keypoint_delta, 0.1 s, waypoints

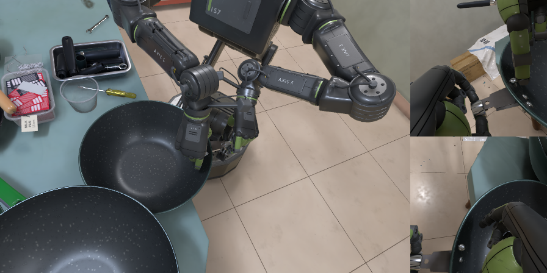R 91 626 360, 21 92 33, -18 37 -91, 53, tips 15 1 124, 15 95 126, 6 44 75, -10 41 66, -21 39 59. L 169 665 396, -26 92 -30, -18 25 95, 12, tips 18 -28 107, 17 -65 108, 6 -45 64, -10 -43 56, -22 -42 51. Camera 750, 13 83 54, 99 -16 0

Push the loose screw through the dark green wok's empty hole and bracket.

R496500504505505487510496498t500505496i500493496m500500500r500500500l500500500 L500500500502497489498503512t500497499i501507496m500500500r499500501l500500500
